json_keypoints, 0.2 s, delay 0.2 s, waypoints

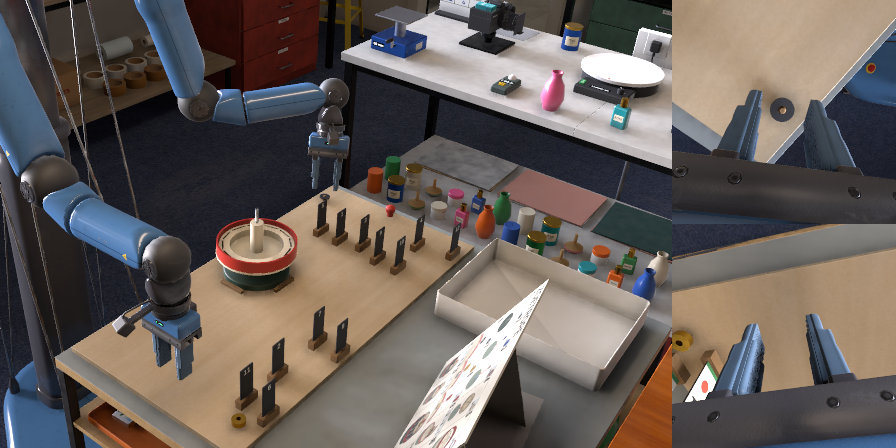R 606 -249 83, 0 0 -100, -100 0 0, 40. L 399 457 60, 15 -25 -96, -87 -50 0, 41. Base. Camera 1419 -960 1066, -48 69 -54, 80 60 6
{"right": {"points": [606.0, -248.9, 202.8, 635.8, -248.7, 82.7, 575.5, -248.8, 82.9]}, "left": {"points": [381.8, 488.0, 174.4, 373.3, 442.3, 59.7, 425.7, 472.6, 59.7]}, "base": [0.0, 0.0, 0.000]}

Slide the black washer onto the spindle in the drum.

{"right": {"points": [605.8, -248.7, 203.1, 635.6, -248.3, 83.1, 575.3, -248.3, 83.2]}, "left": {"points": [380.5, 488.2, 150.3, 372.0, 442.5, 35.6, 424.4, 472.8, 35.6]}, "base": [0.3, 0.0, 0.000]}
